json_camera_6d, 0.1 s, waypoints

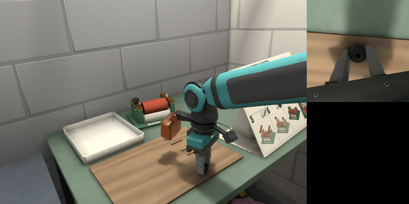R 147 189 660, 8 93 36, -61 33 -72, 29. Base. Camera 1256, -8 -93 -36
{"arm": {"position": [0.147, 0.189, 0.660], "rotation": [0.785, 0.165, -0.597, -0.615, 0.329, -0.717], "gripper": 0.029}, "base": [0.000, 0.000, 0.000]}

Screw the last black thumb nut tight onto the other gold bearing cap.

{"arm": {"position": [0.135, 0.151, 0.678], "rotation": [0.888, 0.100, -0.449, -0.453, 0.355, -0.818], "gripper": 0.019}, "base": [0.000, 0.000, 0.000]}
